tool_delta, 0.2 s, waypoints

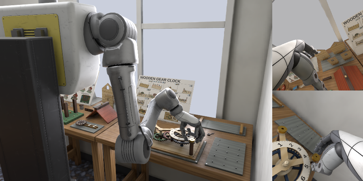R 252 512 887, 6 100 -2, 93 -6 -36, 33, tips 15 26 134, 25 75 135, 9 76 135, -11 43 68. L -286 237 1386, 0 100 0, -33 0 -94, 104, tips 9 10 133, 25 -112 135, 6 -113 135, -11 -113 131. Base. Camera 607, -1 29 96, 100 2 0

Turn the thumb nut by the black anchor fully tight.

R500500500500500500498t500501501i500500500m498498500r500500502 L500500500 B500500500
